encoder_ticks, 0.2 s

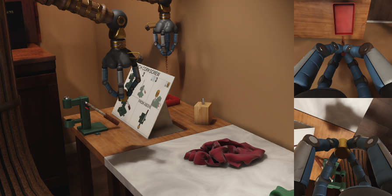R joints 8 96 -116 78 102 -65 -152, 726 69 262, 0 0 -100, -79 -61 0, 30, tips 0 -27 178, 25 0 178, 0 22 178, -24 -1 179. L joints 89 87 -99 91 86 -81 21, 543 713 295, 0 0 -100, -95 -31 0, 6, tips 0 12 179, 12 0 178, 1 -13 179, -14 0 179. Torso joints 499. Base. Camera 1671 -1134 699, -54 79 -29, 83 55 -5
2139,3146,723,2938,3213,1304,323,30,0,-27,178,25,0,178,0,22,178,-24,-1,179,3063,3034,927,3086,3030,1123,2283,6,0,12,179,12,0,178,1,-13,179,-14,0,179,499,0,0,2048

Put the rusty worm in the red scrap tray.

2144,3164,735,2946,3226,1289,321,15,1,-8,168,0,-7,164,2,10,172,-6,-6,170,3064,3035,930,3088,3031,1120,2283,0,3,0,171,-1,-1,171,0,8,166,5,-1,168,478,0,0,2048
